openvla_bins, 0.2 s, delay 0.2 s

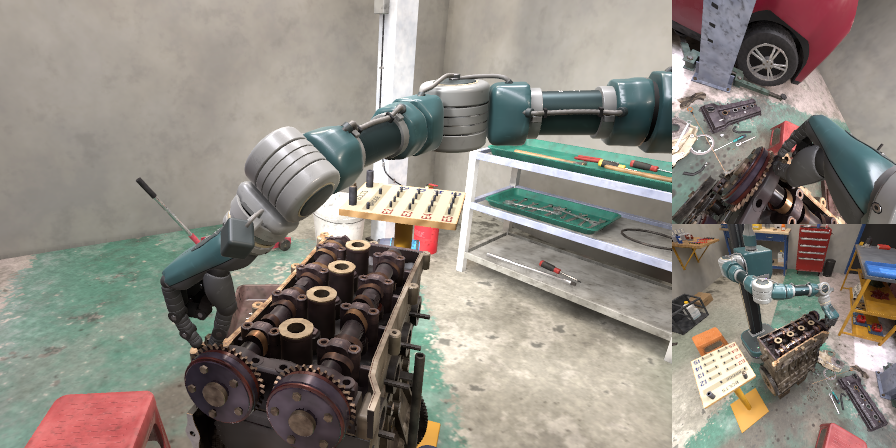R -150 130 536, -1 93 38, -98 -8 17, 1, tips 15 35 125, 16 58 126, 7 43 75, -10 40 66, -22 39 60. Base. Camera 1102, 1 -93 -37

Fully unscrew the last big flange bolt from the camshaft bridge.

130 128 128 128 128 128 1 128 128 128 128 128 128 128 128 128 128 128 128 128 128 128 128 128 128
